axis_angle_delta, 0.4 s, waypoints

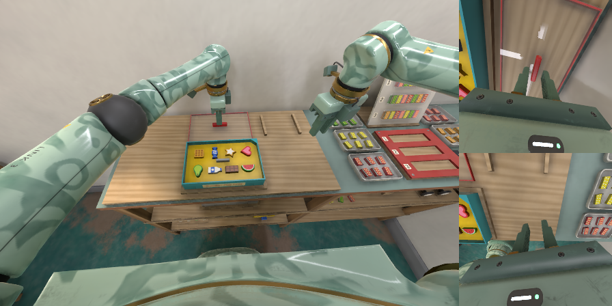R 453 -293 146, 0 0 -100, 25 -97 0, 25. L 607 4 66, -1 0 -100, 100 1 -1, 26. Base. Camera 159 -5 487, 56 -4 -83, -7 -100 0

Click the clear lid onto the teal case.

right position: 0.0 0.0 0.0
left position: 0.1 -0.2 -2.8; rotation: 0.20 -0.76 -0.62 1.6
base: 0.0 0.0 0.0
